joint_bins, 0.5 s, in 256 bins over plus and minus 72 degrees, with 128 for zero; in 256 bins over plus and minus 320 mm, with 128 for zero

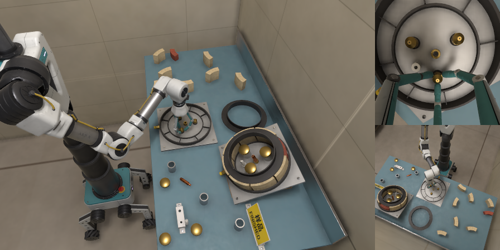R joints 27 -1 -42 87 18 -108 110, 519 18 34, -1 0 -100, 41 -91 0, 24, tips 0 -18 199, 16 10 199, -15 9 199. Torso joints 485. Base. Camera 448 -791 1086, 8 62 -78, 98 -18 -4

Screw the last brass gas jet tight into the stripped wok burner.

138 141 110 132 149 135 63 45 128 127 128 128 128 128 128 128 128 128 128 128 128
